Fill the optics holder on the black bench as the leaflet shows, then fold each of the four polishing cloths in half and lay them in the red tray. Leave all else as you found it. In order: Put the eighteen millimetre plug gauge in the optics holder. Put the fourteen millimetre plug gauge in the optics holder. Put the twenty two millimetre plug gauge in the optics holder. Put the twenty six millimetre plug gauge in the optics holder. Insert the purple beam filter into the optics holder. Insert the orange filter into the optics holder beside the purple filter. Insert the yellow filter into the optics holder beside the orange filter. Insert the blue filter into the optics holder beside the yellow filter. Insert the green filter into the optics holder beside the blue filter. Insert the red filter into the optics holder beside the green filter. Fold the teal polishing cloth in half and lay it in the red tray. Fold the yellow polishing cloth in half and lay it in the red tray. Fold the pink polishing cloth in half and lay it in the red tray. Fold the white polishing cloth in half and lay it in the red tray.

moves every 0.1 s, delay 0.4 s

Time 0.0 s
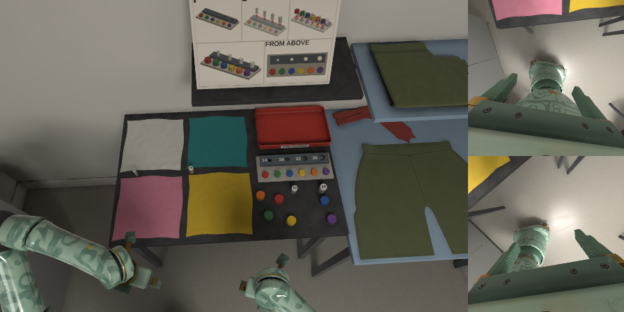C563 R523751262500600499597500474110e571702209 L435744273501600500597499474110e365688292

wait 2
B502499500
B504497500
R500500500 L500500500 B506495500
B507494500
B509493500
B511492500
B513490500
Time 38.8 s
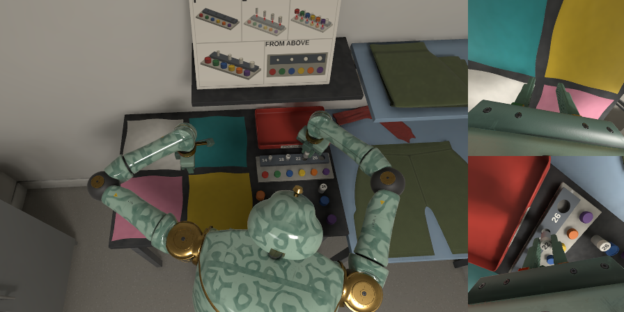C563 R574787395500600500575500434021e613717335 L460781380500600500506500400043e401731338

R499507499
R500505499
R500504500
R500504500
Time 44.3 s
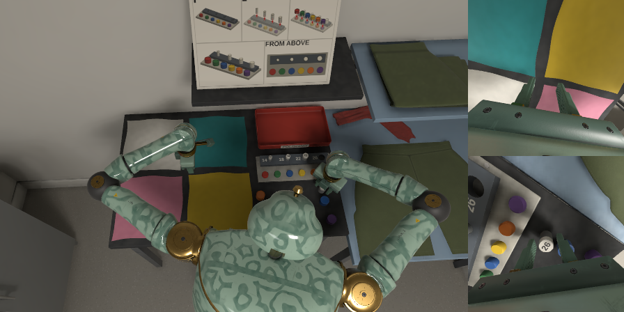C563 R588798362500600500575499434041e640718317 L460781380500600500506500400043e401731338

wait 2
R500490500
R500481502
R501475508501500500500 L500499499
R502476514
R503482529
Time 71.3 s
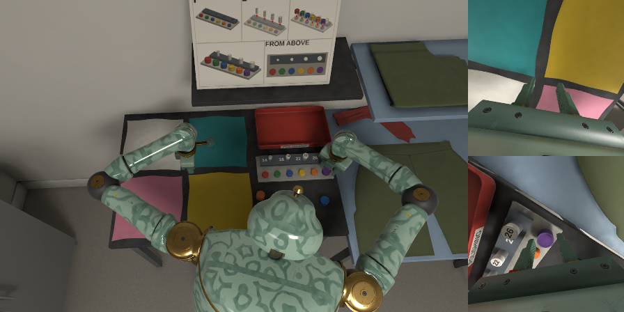C563 R595794381500600500575500433043e635720323 L460781380500600500506500400043e401731337

R458497484e482486510
R454497482e480488511
R452498482500500500503e476490513
R454499483
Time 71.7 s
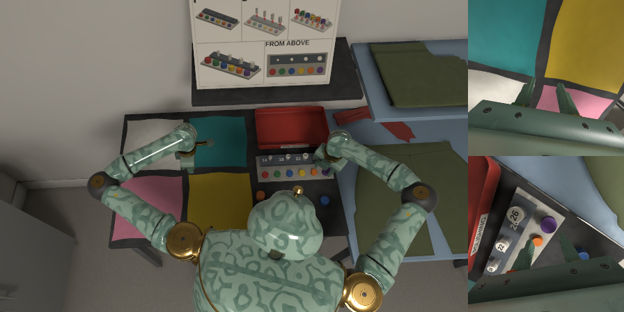C563 R589791379500600500575500433049e633717323 L460781380500600500506500400043e401731337

R457500484
R456500484
R455500483
R453501482
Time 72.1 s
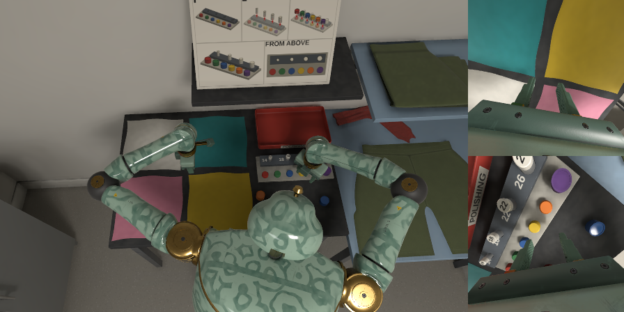C563 R571790372500600500575500433052e624712328 L460781380500600500506500400043e401731338

R453503482
R455504483
R459504485
R468506488
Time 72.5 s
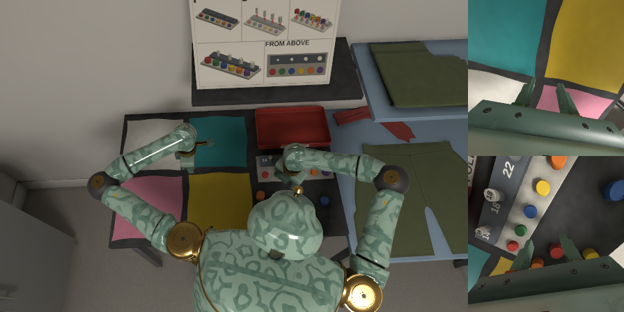C563 R550790364501600500575499433052e612709333 L460781380500600500506500400043e401731338

R477508491500500501497
R488514495501500501497
R496519498
R500519499500500500500
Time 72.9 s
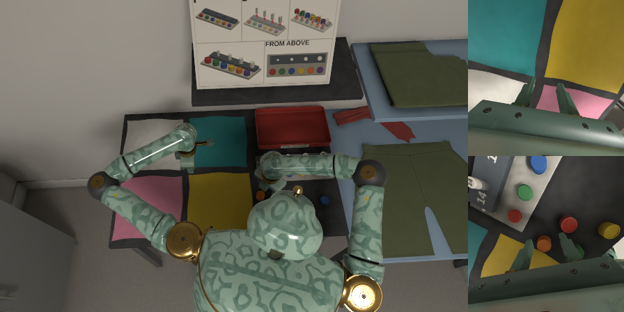C563 R532792357501600500575499433052e597708337 L460781380500600500506500400043e401731338

R501514500
R500508500
hold
R500500499
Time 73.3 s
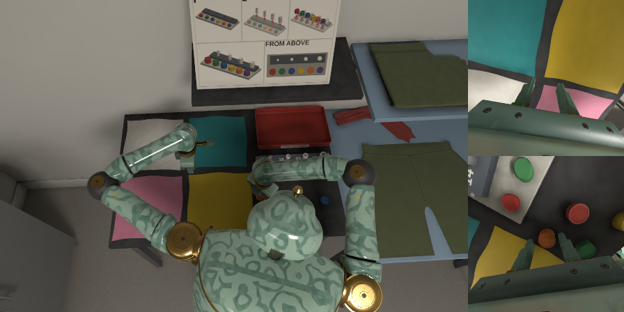C563 R527799355500600500575500433049e591712339 L460781380500600500506500400043e401731338

hold
R500499499500500500491
R501499499
R501499498
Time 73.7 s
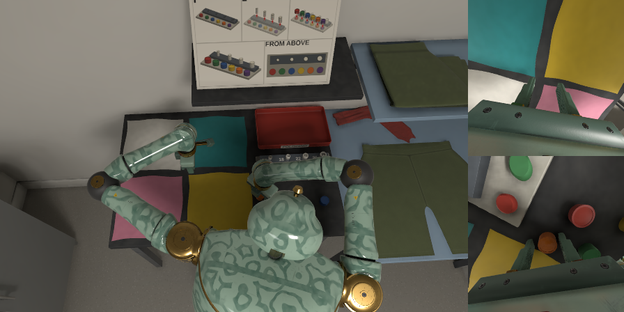C563 R527802356500600500575500433049e590714340 L460781380500600500506500400043e401731337

R501500498
hold
hold
hold
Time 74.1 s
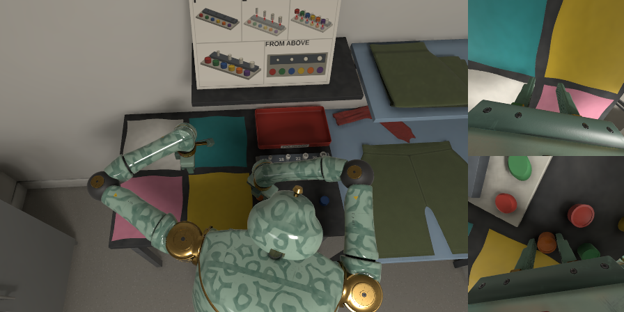C563 R527802355500600500575500433040e591714340 L460781380500600500506500400043e401731337

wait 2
R500499499500500500497
R500499499500500500496
hold
R500499500500500500497
hold
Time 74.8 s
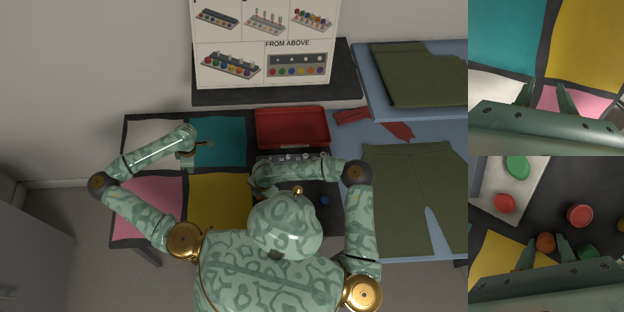C563 R527802355500600500575500433040e591714340 L460781380500600500506500400043e401731337

R500500500500500500497
hold
R500500499500500500497
hold
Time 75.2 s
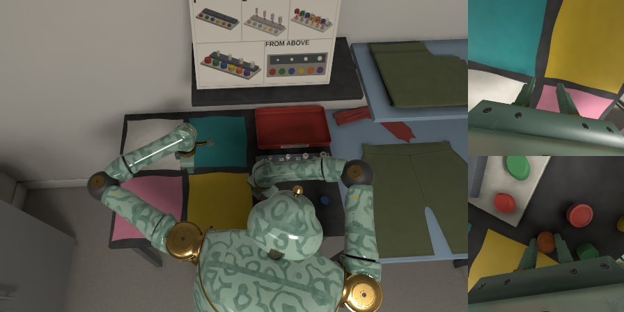C563 R527802355500600500575500433033e591714340 L460781380500600500506500400043e401731337

R500500499500500500497
hold
hold
hold
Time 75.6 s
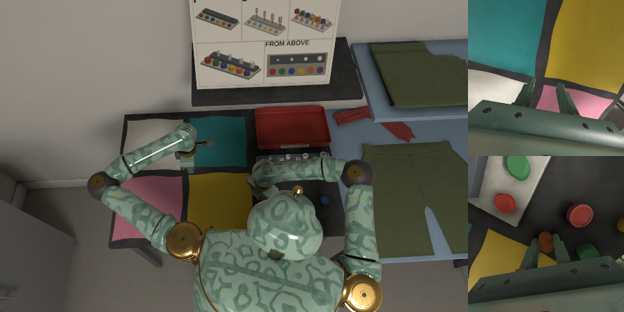C563 R527802355500600500575500433027e591714340 L460781380500600500506500400043e401731337

hold
R500500500500500500505
hold
hold
R500499499
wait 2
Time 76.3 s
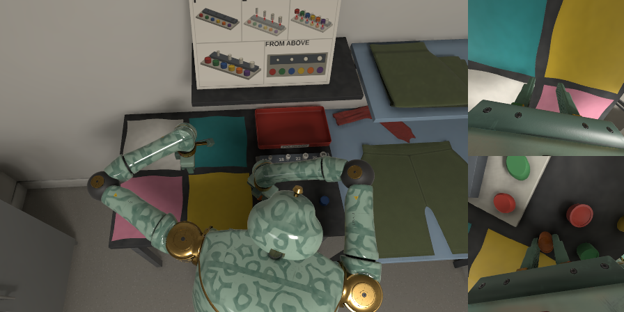C563 R527802355500600500575500433031e591714340 L460781380500600500506500400043e401731338

hold
R500499500500500500497
R500499500500500500509
R500500499501500500490
R500500499
R500500499500500500500
R500500500500500500508
hold
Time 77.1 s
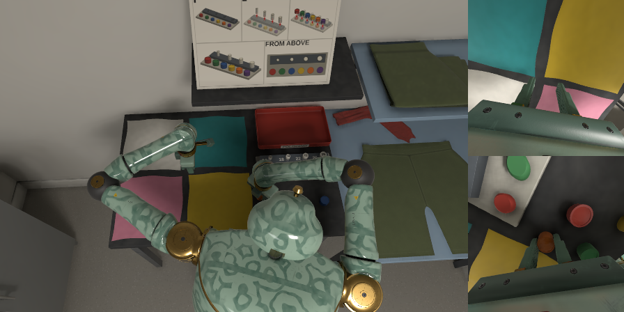C563 R527802355500600500575500433030e591714340 L460781380500600500506500400043e401731337

R500499500500500500500
hold
hold
hold
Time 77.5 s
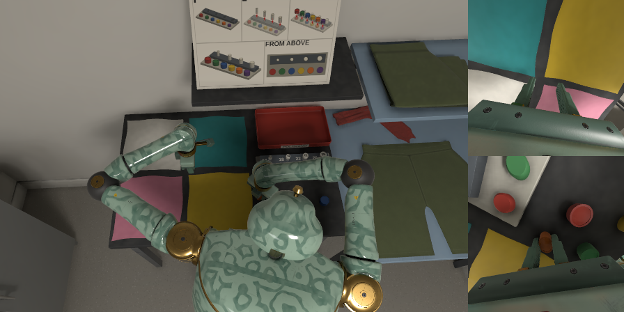C563 R527802355500600500575500433023e591714340 L460781380500600500506500400043e401731337

R501493499
R502486500
R504481501
R507480502
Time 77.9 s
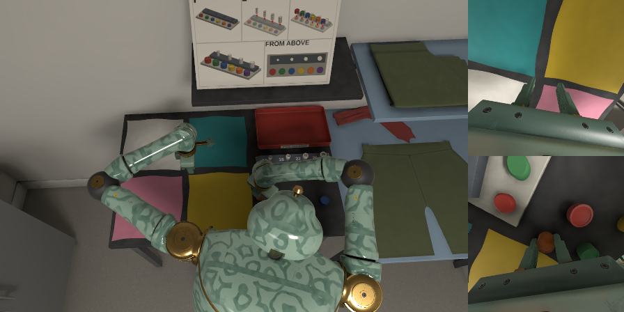C563 R527802355500600500575500433030e591714340 L460781380500600500506500400043e401731337

R513484505
R520490508
R527494512
R532495514
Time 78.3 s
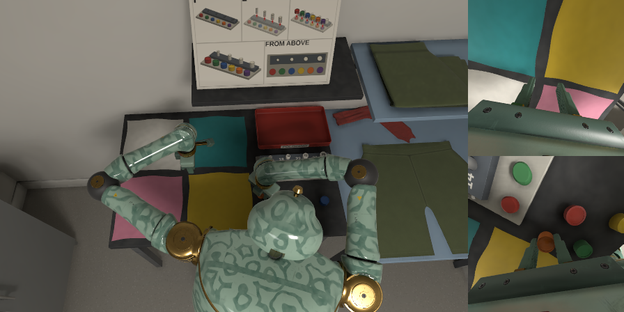C563 R529796355500600500574500433031e592711339 L460781380500600500506500400043e401731337

R535495516
R537496516
R536498516500500500500
R535499515
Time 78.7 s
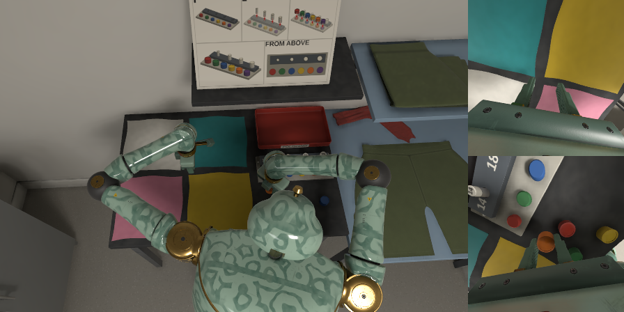C563 R538792360500600500575500433031e599708337 L460781380500600500506500400043e401731337

R533500514
R532500514
R531501514
R531502513
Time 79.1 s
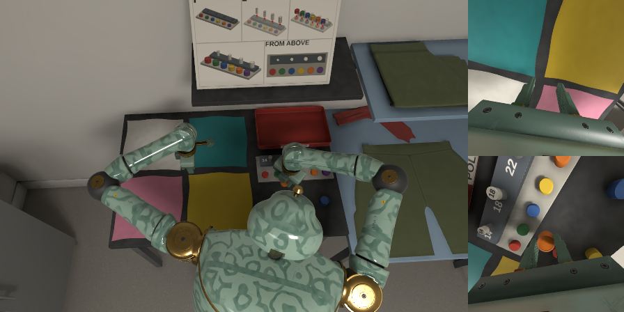C563 R553791367500600500575500433031e611709334 L460781380500600500506500400043e401731337

R531502513
R531503513
R528504512
R525504511
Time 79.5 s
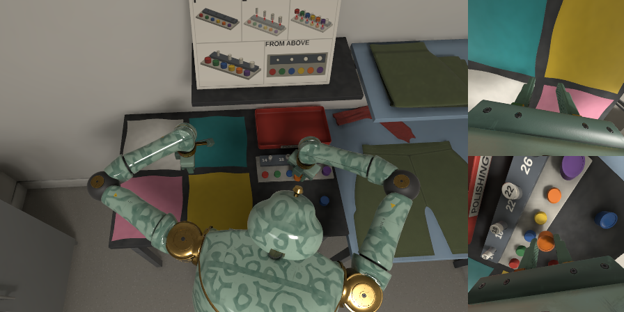C563 R566791373500600500575500433031e620712331 L460781380500600500506500400043e401731337

R518503508
R511501505
R506500502
hold
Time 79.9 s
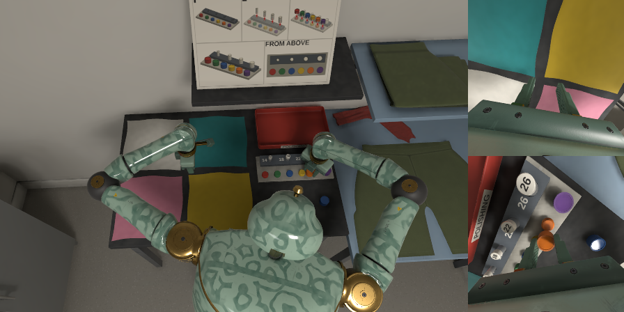C563 R578793378500600500575500433031e626715328 L460781380500600500506500400043e401731337

hold
R499499500
hold
R499500500
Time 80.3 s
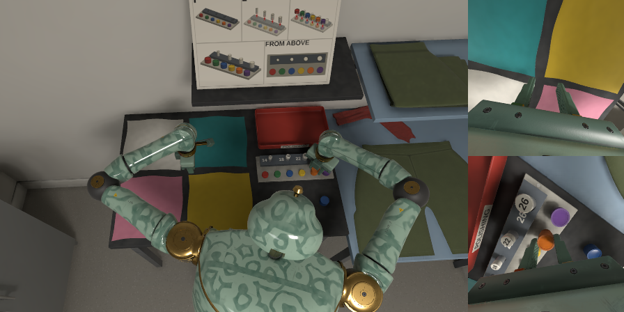C563 R583794380500600500575500433031e628717327 L460781380500600500506500400043e401731337

R498500500
R498502500
R499502499
R500503499
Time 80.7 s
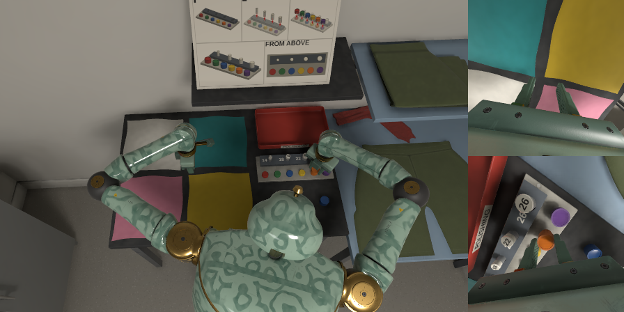C563 R583794380500600500575500433031e628717327 L460781380500600500506500400043e401731337

R500504499
R500504499
R500505500
R500505500499500500496
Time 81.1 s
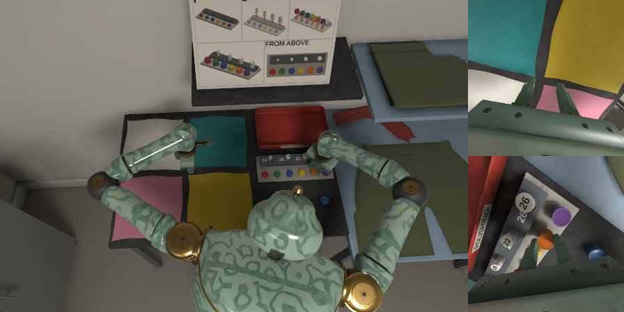C563 R582795380500600500575500433031e627717327 L460781380500600500506500400043e401731338

R500503500500500500509
hold
hold
hold
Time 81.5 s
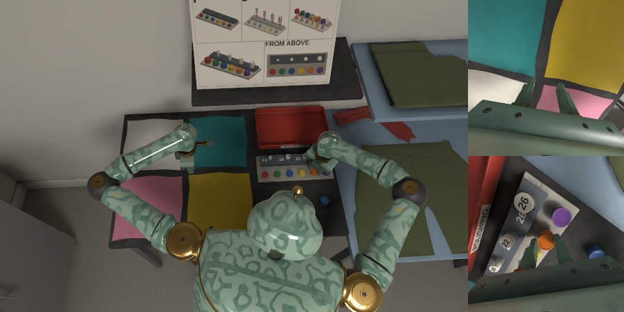C563 R582795380500600500574500433032e627718328 L460781380500600500506500400043e401731338

hold
R499501500500500500506
hold
R499501500500500501506
